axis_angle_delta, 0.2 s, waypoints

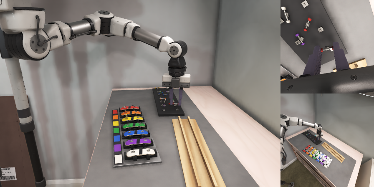R 770 65 54, 0 0 -100, 91 -40 0, 24. Base. Camera 500 -749 375, 13 94 -31, 99 -15 -2

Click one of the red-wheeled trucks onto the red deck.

position: -2.9 0.4 2.5; rotation: 0.00 0.00 -1.00 10.5; gripper: 0.0
base: 0.0 0.0 0.0
